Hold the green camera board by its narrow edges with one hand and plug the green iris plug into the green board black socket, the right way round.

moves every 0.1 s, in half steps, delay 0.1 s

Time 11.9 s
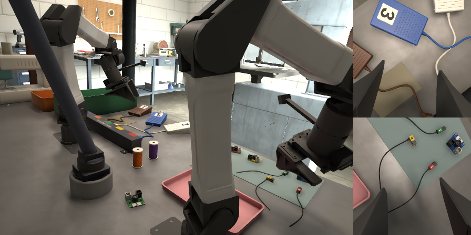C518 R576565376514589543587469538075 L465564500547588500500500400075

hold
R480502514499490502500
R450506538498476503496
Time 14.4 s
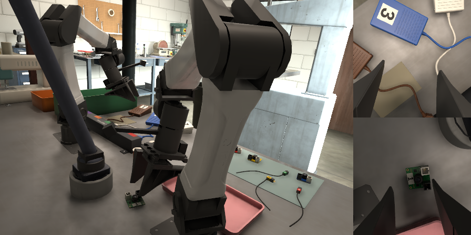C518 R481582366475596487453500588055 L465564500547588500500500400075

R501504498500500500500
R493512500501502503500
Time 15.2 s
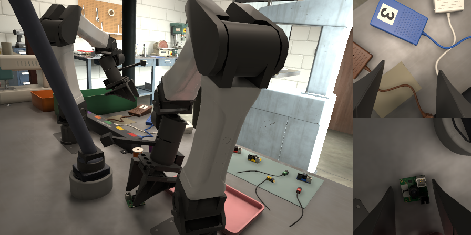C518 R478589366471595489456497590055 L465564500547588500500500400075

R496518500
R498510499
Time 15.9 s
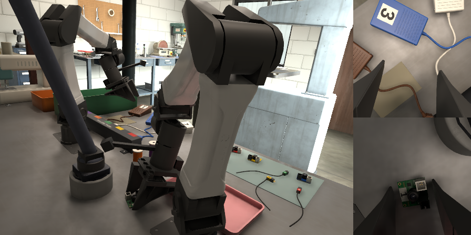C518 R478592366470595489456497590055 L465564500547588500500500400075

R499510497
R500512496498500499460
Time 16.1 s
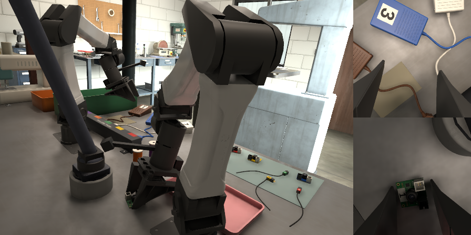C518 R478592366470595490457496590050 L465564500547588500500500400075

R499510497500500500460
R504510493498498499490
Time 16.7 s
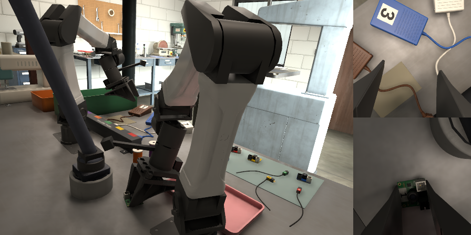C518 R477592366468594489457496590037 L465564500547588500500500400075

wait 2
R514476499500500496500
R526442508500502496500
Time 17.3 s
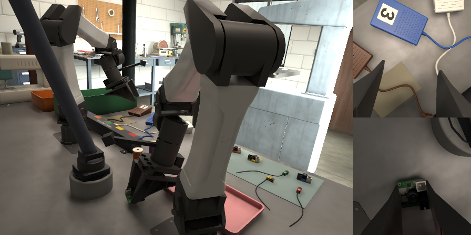C518 R478589366468594488457496590037 L465564500547588500500500400075

R571454573500518496500
R578470584499522497500
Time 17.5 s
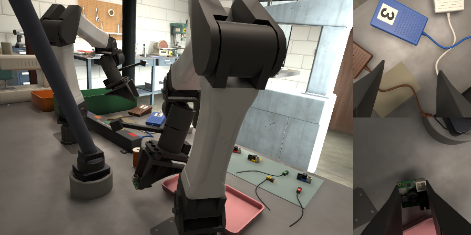C518 R483581371468594491461496592037 L465564500547588500500500400075

R583478592501524498500
R586482596500524500500
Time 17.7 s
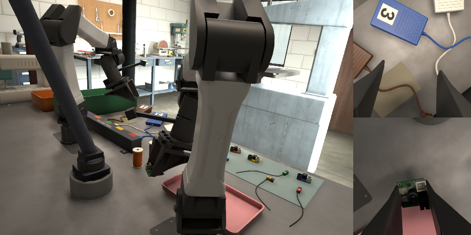C518 R490577379469595493467497595037 L465564500547588500500500400075

R584488599500524500500
R578496601498524499500
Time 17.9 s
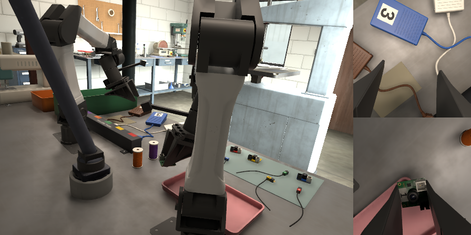C518 R498576388468595496475496597037 L465564500547588500500500400075

R573504602498524499500
R567510603498522499500
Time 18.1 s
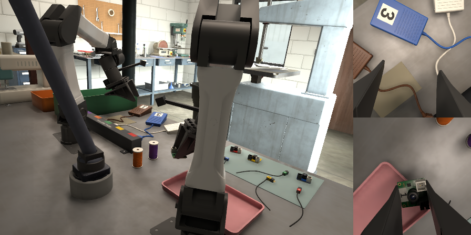C518 R506575398468595498483496598037 L465564500547588500500500400075

R563518608498524499500
R559522610497524501500
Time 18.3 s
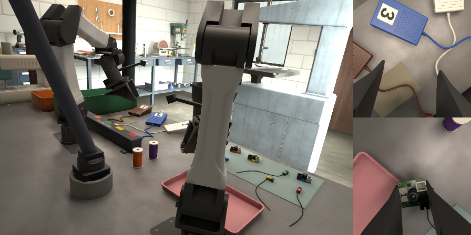C518 R512576407468595501490496599037 L465564500547588500500500400075

R558526612497524501500
R554528607499524502500
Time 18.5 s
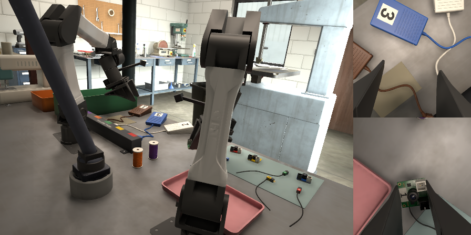C518 R518578418468595503497496600037 L465564500547588500500500400075

R544538592499520502500
R532550569499516502500
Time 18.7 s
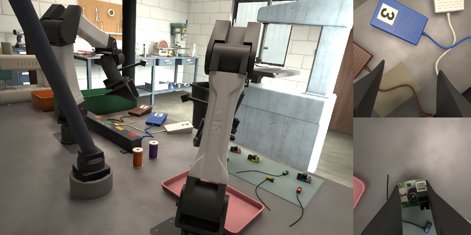C518 R524580428469595505505496600037 L465564500547588500500500400075

R521552544
R512546528499506502500
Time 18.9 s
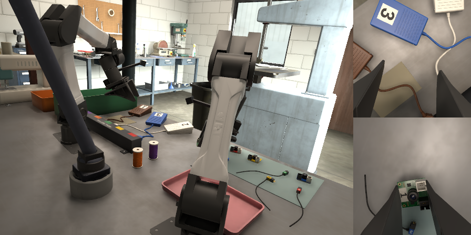C518 R526583434469595507509496600037 L465564500547588500500500400075

R504534514
R500524504
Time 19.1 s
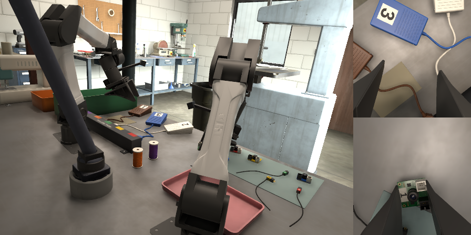C518 R528589438469595507511496599037 L465564500547588500500500400075

R499520502
R500518500
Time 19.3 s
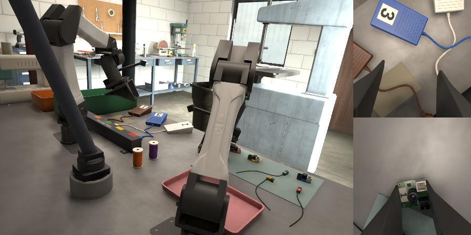C518 R529592439469595507512496599037 L465564500547588500500500400075

R500514500
hold
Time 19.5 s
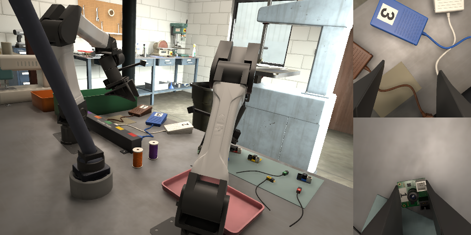C518 R528593439469595508512496599037 L465564500547588500500500400075

R503512499
hold
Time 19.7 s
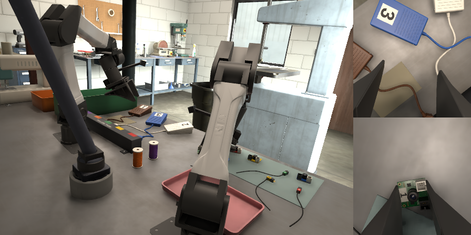C518 R528593439467594508512496599037 L465564500547588500500500400075

R503512499498500496518 L503498499502504501500
R503510499 L517492494511520502500
R504506500 L533486487521538503497
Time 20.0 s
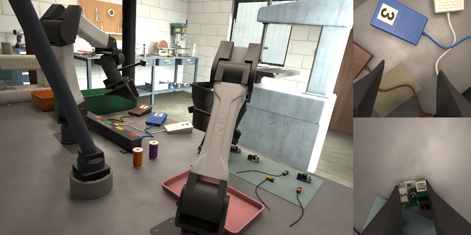C518 R528593439467594508512496599038 L466564500547588500500501400075

R506504513 L546488480529552503500
R506500513 L552494477533560503500
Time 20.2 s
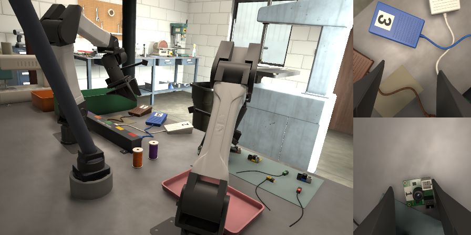C518 R528592437467594505512499599055 L468563499547588500489506401072

R504488509 L553500475536564502500
R506472506502500497500 L554504474538566501497
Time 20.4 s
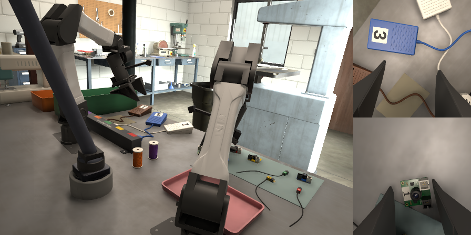C518 R528592438468594506512497599055 L473562497546589500470516406072

R519446504507496492500 L554506471538568501500
R535424499515490486500 L555508469538566501500
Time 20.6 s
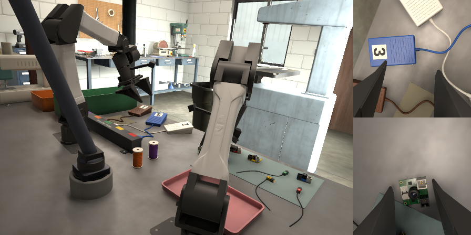C518 R528590438468595507512497599055 L478562494546589501451526417069

R564424489527480474500 L553512468537566500500
R593438475534470462495 L554512467538566499500
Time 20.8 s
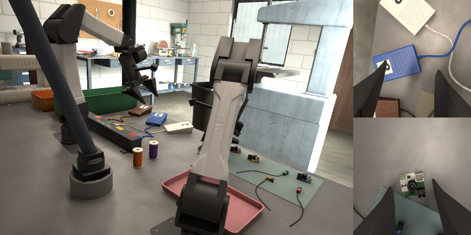C518 R531584439471595510509492599055 L483563491546589502435535433069

R611460465532466452500 L552514466538566499500
R615478458529464445495 L551514465539564497496
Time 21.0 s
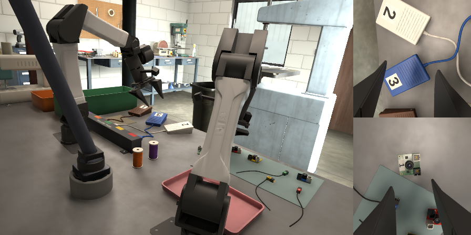C518 R539577437481596518499481598050 L488564488547588502423542453069

R618492452524466442500 L550516462539564497500
R621498447519468439495 L551514460539564497500
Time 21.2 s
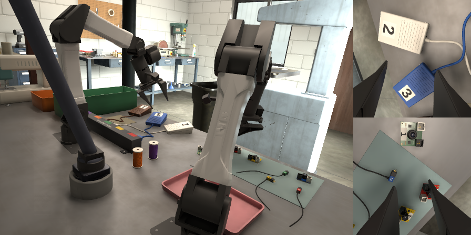C518 R550575433495596526484473595045 L493566484548588502415547475065

R619504442513470438500 L552514458540564495500
R616510435508472438495 L553514457538564494497
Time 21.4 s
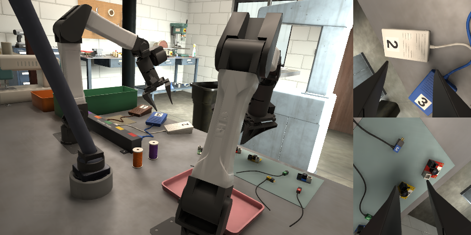C518 R561575428510594533469472591040 L497567480549587503413550499065

R608516429501476438500 L552514454538564494500
R599522425496480442495 L553516452539564492500
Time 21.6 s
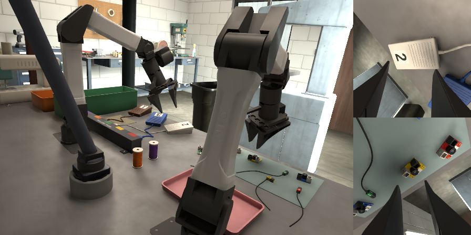C518 R569575424522591536458475587035 L501568477551586503415550517062

R578534432493486452500 L551516451540564491500
R555544444493490464500 L553516448540564491497
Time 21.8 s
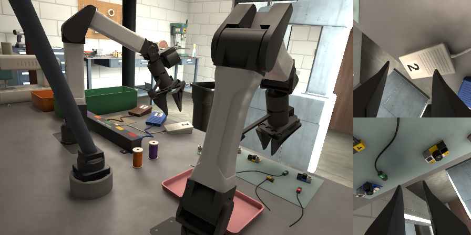C518 R581578415540583538446488583030 L507570471554584502425547546062

R532532465495496476500 L554514443541562489500
R514514483 L553516440541562489500
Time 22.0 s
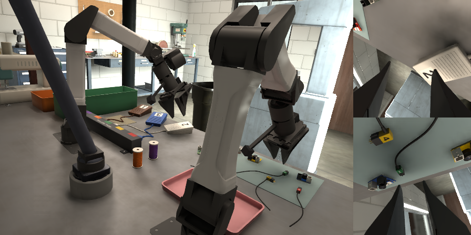C518 R587582409548579538442497581030 L512571466557582501438542566059

L553516436540562486500
R503500499 L552518433540562486497
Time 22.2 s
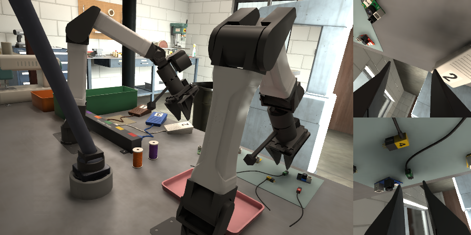C518 R588584407552577538441500581030 L516573460560580500454535582059

L550520430541562485500
L547526426541560485500
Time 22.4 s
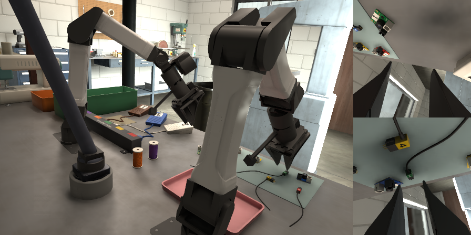C518 R588584407552577538441500581030 L521574454563577497473526593056

L538536430536554486500
L528542440530544487500
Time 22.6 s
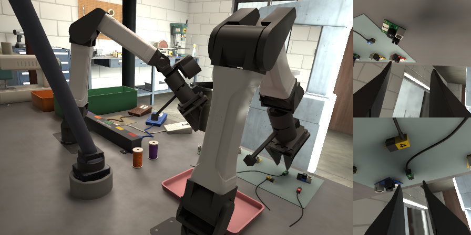C518 R588584407552577538441500581030 L525577447566575494493514599056

L518532462518528492500
L509516484
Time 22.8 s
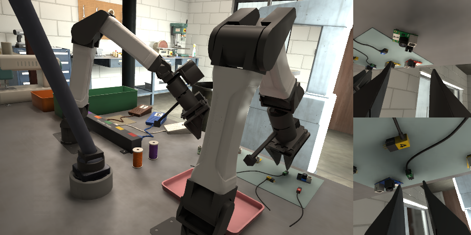C518 R588584407552577538441500581030 L528580441568573491508504600056

hold
hold
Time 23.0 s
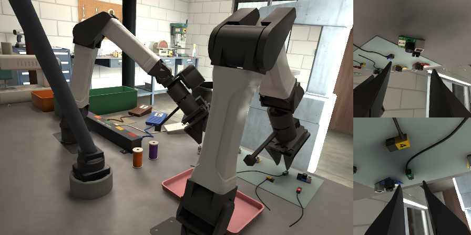C518 R588584407552577538441500581030 L529582439569572490513501599056

R511508504502494497500 L506514494496500500500
R519518507503490495500 L510526490491502499500
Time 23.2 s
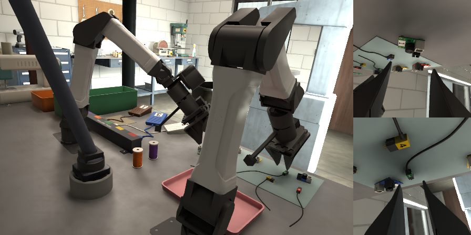C518 R588584407552577538441500581030 L529582439569572490513501599056

R518526506 L511532488
R510530503 L508532491494500499500
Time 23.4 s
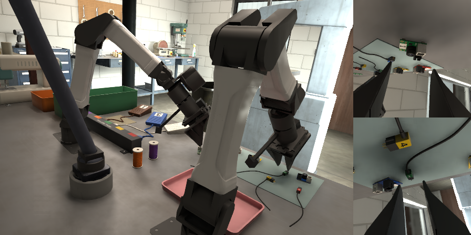C518 R590585408552576540439500579030 L530584438568572488514503599056

R503526502 L505532496
R502520501 L502532497
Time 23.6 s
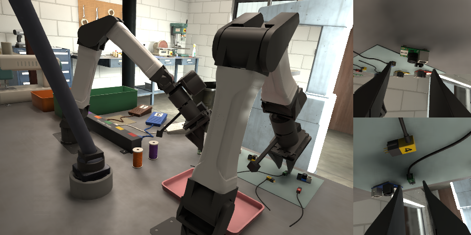C518 R591588408552575541438500579030 L531587437569572487514505599056

L501524498
L501516498
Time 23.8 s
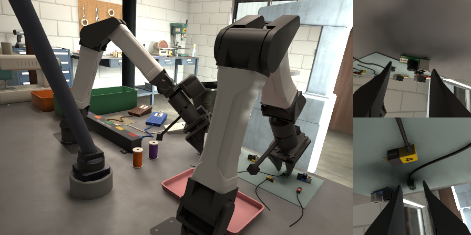C518 R591590408552575540438500579030 L531590437569571487514505599056

L502510497
hold
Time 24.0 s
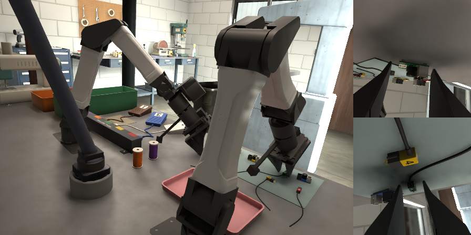C518 R591590408552575540438500579030 L531592437569571487514505599056

hold
R500504500500498500497 L503502499498500499495
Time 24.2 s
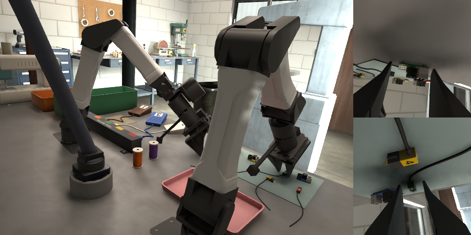C518 R591590408552575540438500579030 L531592437569571487514505599056

R500504500500498500470 L503502499498500499460
L501502498500500500460
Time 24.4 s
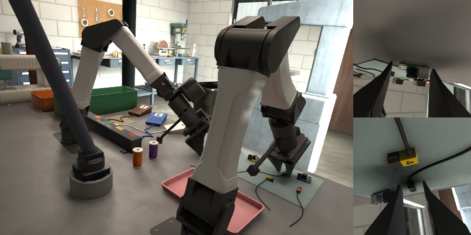C518 R591591408552575541438500579027 L531592437569571486514505599051

L500502500500500500490
L501502503500498500490
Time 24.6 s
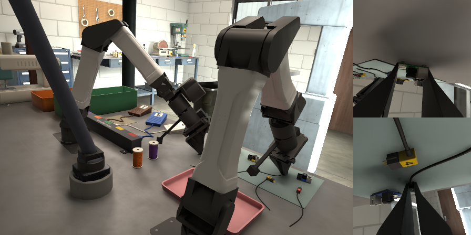C518 R591591408552575541438500578008 L531592436569571486514506599037

L500502500500500500490
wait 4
R494472518504500509500 L500470512506504494500
R483442537508502518500 L500438523514506487500
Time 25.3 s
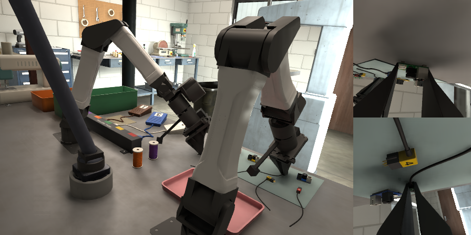C518 R591590409551575541438500578008 L531592437569571486514505599037

R467422557516506532500 L501416535522510478500
R447422568519508543500 L499418541528512475500
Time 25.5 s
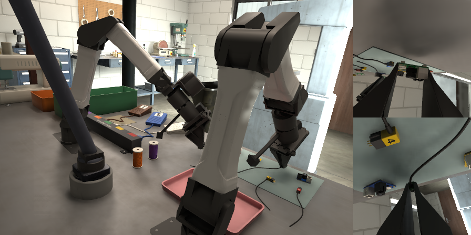C518 R590584413546577543439493579008 L531585439572568488517500599037

R432424574520510553500 L495422545531514474500
R423428569515510557500 L495426545531512474500
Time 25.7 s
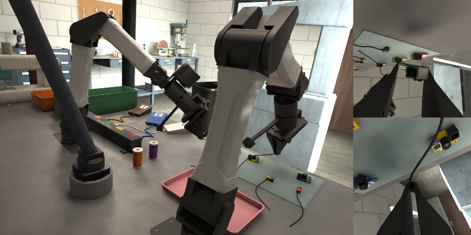C518 R584576420536580548443478579008 L531578443577563491521489597037

R417430563513512561500 L493428544532510472500
R412426560511514562500 L490428545534510473500
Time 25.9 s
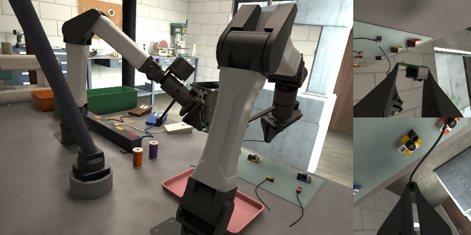C518 R577570426523583551451465580008 L530571447581558493523478595037

R408426555507516564500 L488434541532508477500
R407426550502516564500 L490446533527506481500
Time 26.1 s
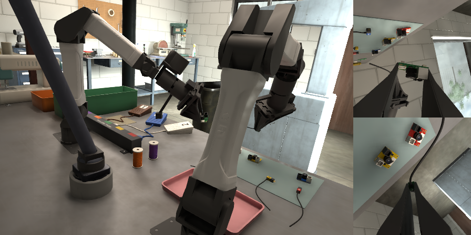C518 R569563432508584553463453580008 L529565451586551496524466591037

R404424546499518566500 L494466522517502487500
R403424543496518567500 L498482511509500492500
